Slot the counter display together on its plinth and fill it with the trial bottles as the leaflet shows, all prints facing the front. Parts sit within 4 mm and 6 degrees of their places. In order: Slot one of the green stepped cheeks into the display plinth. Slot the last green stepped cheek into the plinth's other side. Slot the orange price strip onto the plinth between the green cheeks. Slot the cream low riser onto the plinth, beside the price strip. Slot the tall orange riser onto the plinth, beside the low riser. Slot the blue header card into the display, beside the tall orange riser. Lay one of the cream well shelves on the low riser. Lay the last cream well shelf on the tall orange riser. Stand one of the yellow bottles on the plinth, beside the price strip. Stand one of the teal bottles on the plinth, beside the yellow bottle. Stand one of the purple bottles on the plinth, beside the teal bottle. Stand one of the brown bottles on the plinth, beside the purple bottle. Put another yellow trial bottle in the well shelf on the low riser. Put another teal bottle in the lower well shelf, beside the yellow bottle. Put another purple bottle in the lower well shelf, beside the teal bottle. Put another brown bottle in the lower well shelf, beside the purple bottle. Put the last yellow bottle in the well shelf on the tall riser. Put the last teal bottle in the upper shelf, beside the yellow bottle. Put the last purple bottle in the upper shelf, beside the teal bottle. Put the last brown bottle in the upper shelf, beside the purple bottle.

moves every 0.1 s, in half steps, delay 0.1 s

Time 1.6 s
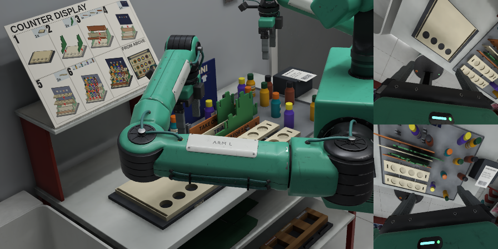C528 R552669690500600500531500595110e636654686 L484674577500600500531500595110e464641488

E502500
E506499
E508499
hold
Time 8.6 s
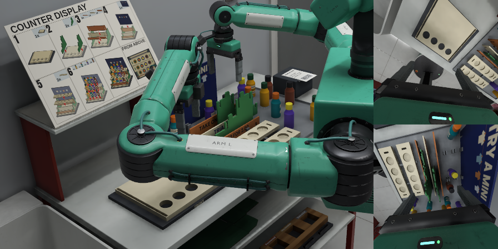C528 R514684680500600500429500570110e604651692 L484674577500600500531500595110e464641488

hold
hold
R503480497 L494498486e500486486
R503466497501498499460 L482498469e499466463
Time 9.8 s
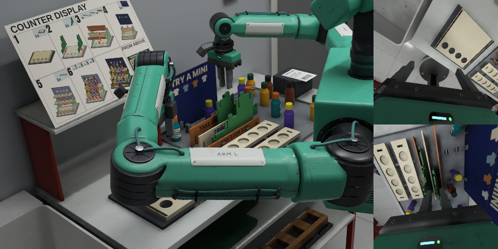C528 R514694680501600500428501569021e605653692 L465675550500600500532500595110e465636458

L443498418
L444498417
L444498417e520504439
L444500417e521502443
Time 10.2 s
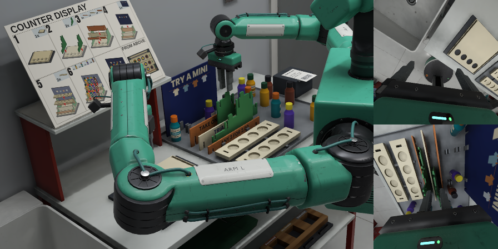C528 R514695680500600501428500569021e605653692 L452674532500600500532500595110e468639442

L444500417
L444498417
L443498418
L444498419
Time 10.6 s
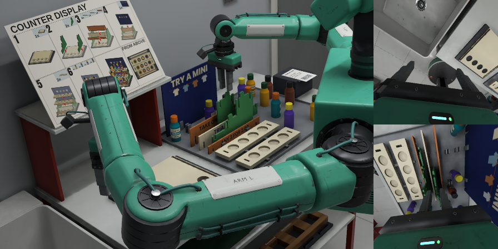C528 R514695680500600501428500569021e605653692 L440674515500600500532500595110e473640430

L451498426
L457500435
L469500451
L479498467
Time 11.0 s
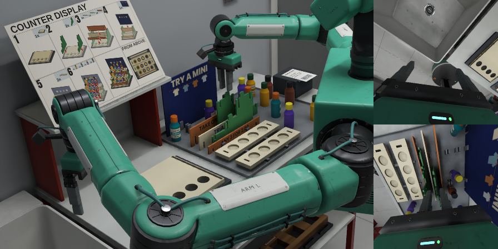C528 R514695680500600501428500569021e605653692 L428674499500600500532500595110e477641422

R503498500 L490498485
L498498496
hold
hold
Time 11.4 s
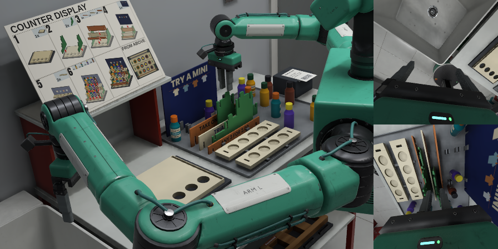C528 R514695680500600501428500569021e605653692 L425674494500600500532500595110e478642420

hold
hold
L503498497
hold
L503496497
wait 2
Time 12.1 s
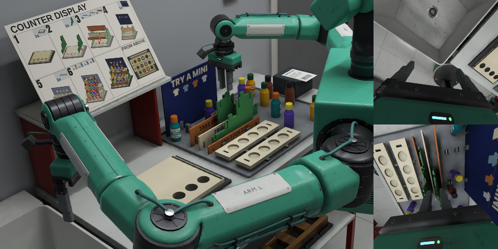C528 R514695680500600501428500569021e605653692 L426674494499600500531500595110e478642420

hold
R503512503
R504526504500502500500
R503536503
R503540500
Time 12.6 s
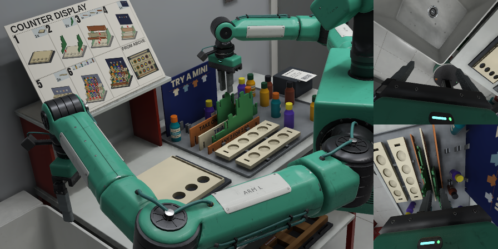C528 R515698680501600501428500570021e606654692 L426674494499600500531500595110e478642420

R503542500
R501542499499500501500
R501536499
R501526499
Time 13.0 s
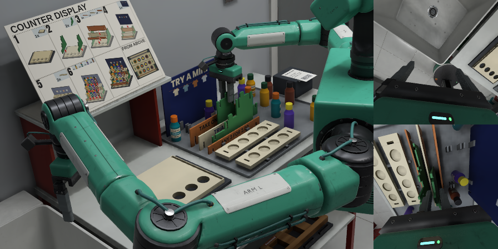C528 R514707681500600500429500570021e607656692 L426674494499600500531500595110e478642420

R501514499
hold
hold
R503496497500500500478
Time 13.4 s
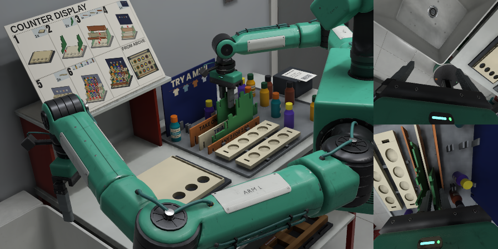C528 R514712681500600500429500570021e607656692 L426674494499600500531500595110e478642420

hold
hold
hold
hold
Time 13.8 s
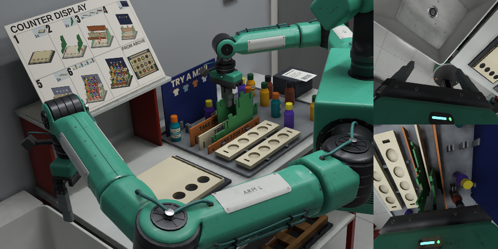C528 R515711680500600500429500570005e607656692 L426674494499600500531500595110e478642420

hold
R501482499
R500464500e496488502
R501442499
R501424499
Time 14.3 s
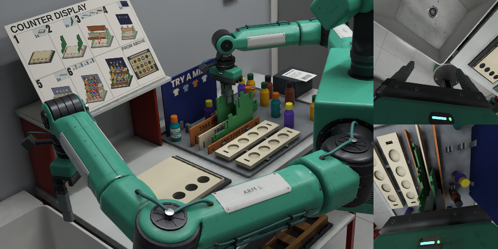C528 R514707681500600500429500570004e607655692 L426674494499600500531500595110e478642420

R501418499
R501420499
R501438499
R501460499
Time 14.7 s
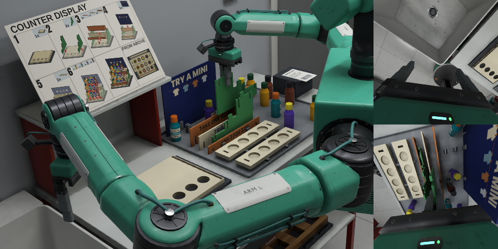C528 R515690681500600500429500570004e606652692 L426674494499600500531500595110e478642420

R501480499
hold
R501498499
hold
R500496497
R493486490
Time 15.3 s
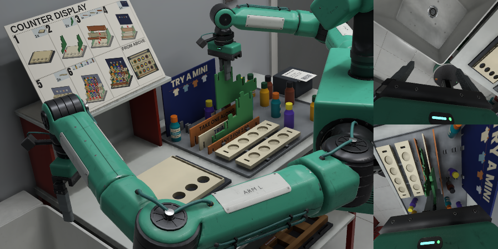C528 R515686681500600500429500570004e605652692 L426674494499600500531500595110e478642420

R482474478
R461470457500498500500
R440472438500496500500e415492496
R423476421501496499500e396492490
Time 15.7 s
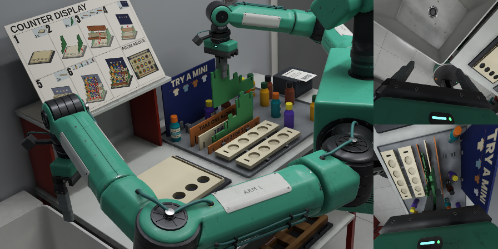C528 R510682676500600499428501570004e598651692 L426674494499600500531500595110e478642420

R417478410e386494480
R417484402501506501500e388496473
R420488399500514503500
R424494394499524501500e397474463 L504498498e499502501
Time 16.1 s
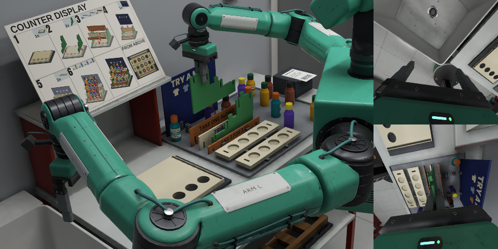C528 R492678658501600500428501570004e575649688 L425674494500600500531500595110e478641420

R428500393500536500500e400470457 Le499494504
R431508393501546501500e401486450
R431516393500554503500e404498444
R431518393499562501500
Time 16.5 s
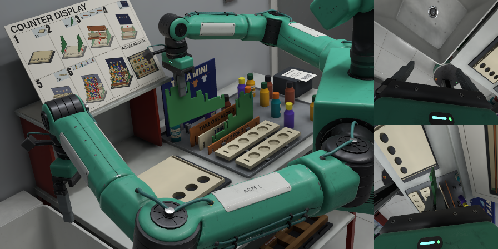C528 R475679635501600501448500586004e553645679 L426674494499600500531500595110e479640420

R432524394499568501500
R432528397501570501500
R434530398501570501500
R431532398499572501500e421510414
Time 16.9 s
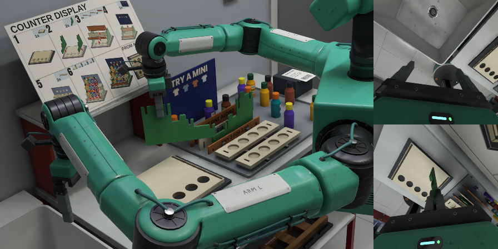C528 R460684612501600500495500600004e534646665 L425674494499600500531500595110e479641420

R430536400499574501500e426510410
R433538408501570501500e435516405 Le497500503
R441540417501562501500e443518410
R455544437500548503500e459522427
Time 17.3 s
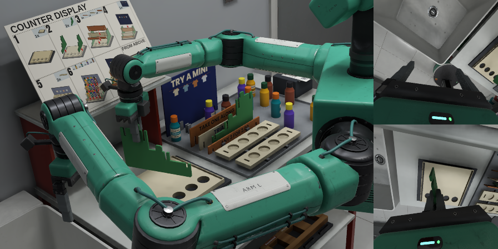C528 R444692590501600500547499588004e517648645 L425674494499600500531500595110e479640420

R469538460500534503500e475516451
R487536485499518501500
R499528499
R503518503
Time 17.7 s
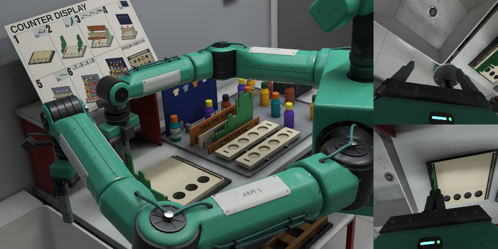C528 R436701579501600500569499572004e511652634 L425674494500600500531500595110e479642420

hold
hold
hold
hold
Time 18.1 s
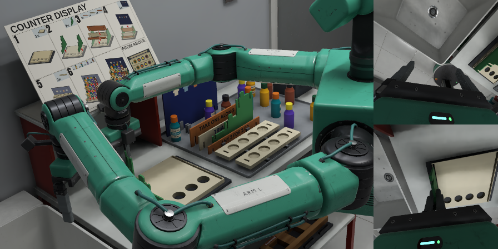C528 R436703579500600500569500572004e511653634 L426674494499600500531500595110e479641420

hold
R504498504
R504498507
hold
hold
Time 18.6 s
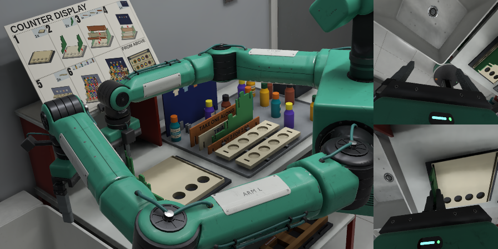C528 R436703580500600500569500572004e512653635 L425674494499600500531500595110e479641420

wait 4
R500500503
R497504506
R497508506501502501500
R499510504
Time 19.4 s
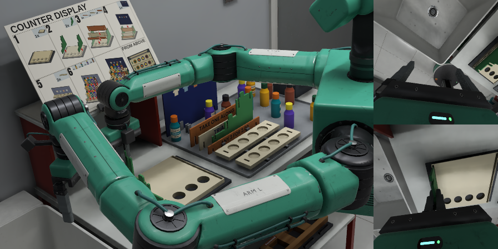C528 R436704581501600500569500572004e512654634 L425674494499600500531500595110e479641420

R500512503
R503516503
R504516501499500501500
R503512500
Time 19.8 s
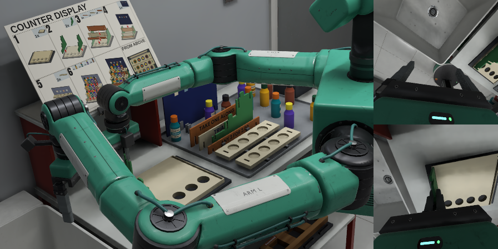C528 R435707581500600501570499572004e512655634 L425674494499600500531500595110e479641420

R501506501
hold
hold
hold
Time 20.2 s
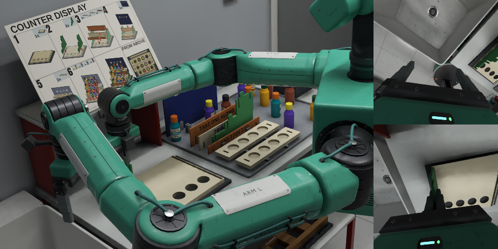C528 R435709581500600500570500572004e512657634 L425674494499600500531500595110e479641420

hold
R504498501500500500515
hold
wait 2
R501498501
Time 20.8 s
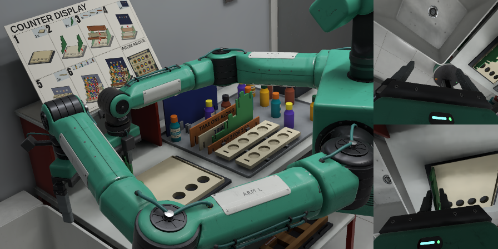C528 R435709581500600500570500572019e512657634 L425674494500600500531500595110e479641420

hold
hold
hold
hold
